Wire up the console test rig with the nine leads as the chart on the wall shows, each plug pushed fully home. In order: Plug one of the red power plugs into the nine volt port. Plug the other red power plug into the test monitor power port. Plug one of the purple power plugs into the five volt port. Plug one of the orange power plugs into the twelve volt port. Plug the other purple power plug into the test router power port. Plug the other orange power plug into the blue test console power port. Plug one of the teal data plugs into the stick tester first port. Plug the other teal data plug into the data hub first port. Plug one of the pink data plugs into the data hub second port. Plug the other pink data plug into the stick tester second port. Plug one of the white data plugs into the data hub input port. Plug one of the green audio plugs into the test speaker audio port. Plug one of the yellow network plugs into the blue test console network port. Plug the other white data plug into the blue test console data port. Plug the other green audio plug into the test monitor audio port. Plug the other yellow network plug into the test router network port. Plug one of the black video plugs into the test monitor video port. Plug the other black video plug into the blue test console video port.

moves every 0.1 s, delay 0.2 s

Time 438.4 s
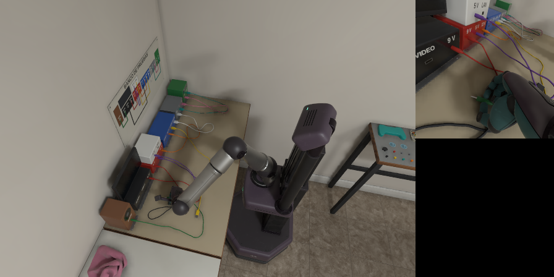C551 R456804398463593505510498599001t518535606i519558608m506543574r490540566l479539559e534707409

Rt501503498i501496497m500500498r500500498l500500498
R501501501t501507496i501494496m501500497r500500497
R501501501m500500497r500500497l501500497
R501501501t500508497i501493497m500500497r500500497
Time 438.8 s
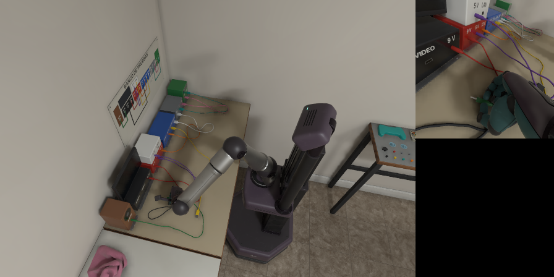C551 R456804398463593505510498599000t518534606i519555608m506543574r490540565l479539559e534708409

R501501501m500500497r500500497l501501498
Rm500500497r500500497l501501498
Rm500500497r500500497l500500498
Rm500500497l500500498
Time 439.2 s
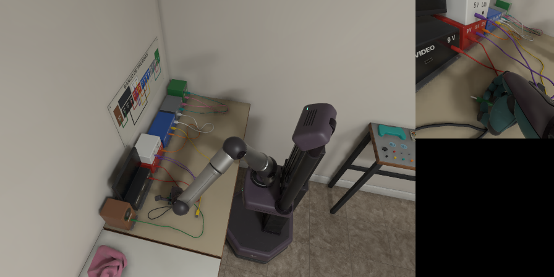C551 R456804398463593505510498599000t518535606i519554608m506543570r490540562l479539556e534708409

Rm500500497r500501497l500500498
hold
Rm500501498l500501498
hold
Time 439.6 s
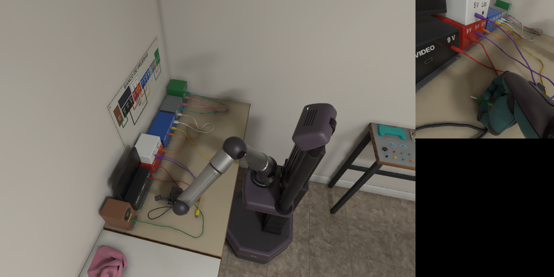C551 R456804398463593505510498599000t518535606i519554608m506543566r490540558l479540553e534708409

Rm500501498r500501499l500501499
hold
R501495501
R501489500r499501499l500501500
R497480497
R490472492500502500500
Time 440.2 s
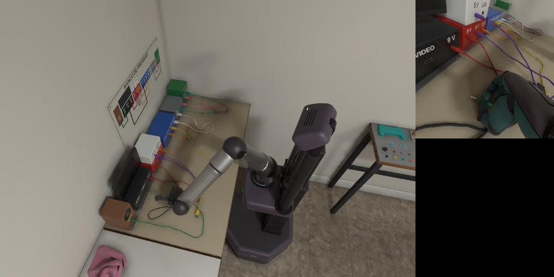C551 R456804398463593505510498599000t518535606i519554608m506545563r490542556l478541551e534708409

R479472483499504500500
R467479473499506500500
R459490469499507500500
R454498470499508500500
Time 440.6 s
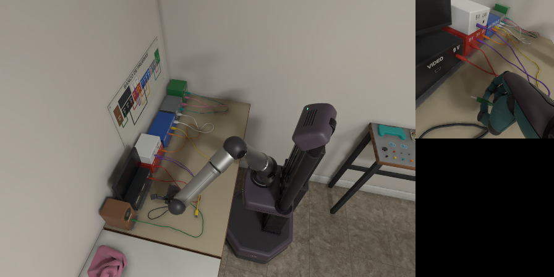C551 R452796394463593506513499599000t517536606i519554608m506545563r490543556l478542551e534707409

R456501479499507500500
R461503490
R472502499
R484501502
